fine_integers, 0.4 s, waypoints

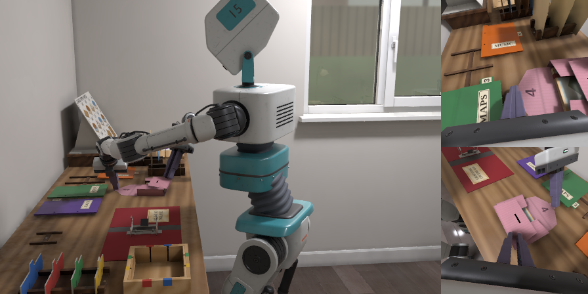R 487 -129 51, 10 54 -84, 98 -19 0, 13. L 661 4 18, 30 -54 -79, -88 -48 0, 0. Base. Camera -606 1557 602, 44 -87 -21, -89 -45 0
48655,-12906,5087,-20870,-17233,-6152,1281,66090,416,1826,23171,-13675,8008,0,0,0,0

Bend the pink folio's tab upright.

49245,-12385,5236,-20875,-17230,-6143,1300,66071,379,1391,23202,-13692,7958,0,-5,-9,-5
